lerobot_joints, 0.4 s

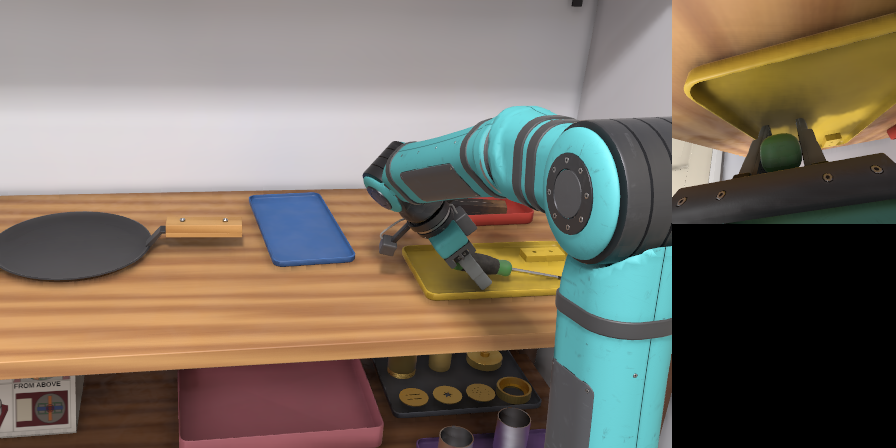R joints -20 2 113 -42 75 111, 646 58 21, 15 -64 -76, 97 23 0, 32. Camera -545 247 636, 91 3 -42, 6 -100 6
{"j1.pos": -19.9, "j2.pos": 2.2, "j3.pos": 112.8, "j4.pos": -42.2, "j5.pos": 75.4, "j6.pos": 111.3, "grip.pos": 29}

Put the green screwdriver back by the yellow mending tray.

{"j1.pos": -19.7, "j2.pos": 2.1, "j3.pos": 112.7, "j4.pos": -41.4, "j5.pos": 75.1, "j6.pos": 110.8, "grip.pos": 45}
